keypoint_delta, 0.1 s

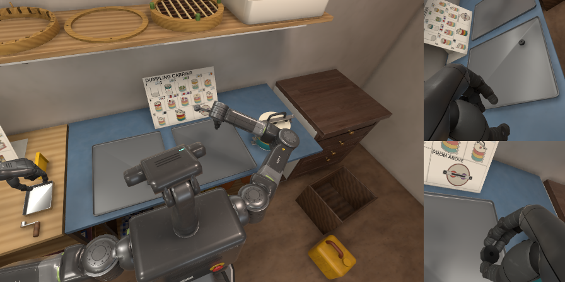R 71 813 761, -1 100 0, 26 0 97, 19, tips 15 28 125, 24 62 126, 6 62 125, -10 43 56, -22 42 51. L -582 714 351, 0 100 0, -75 0 -66, 18, tips 15 -23 124, 15 -70 125, 6 -44 74, -10 -40 66, -22 -40 59. Base. Camera 985, 4 78 63, 100 -5 0

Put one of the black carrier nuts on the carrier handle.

R571484497502499514502499484t502512497i499493498m500496498r500500500l500500500 L501500500502500503495500497t500501501i500500500m500501499r500500500l500500499 B500500500
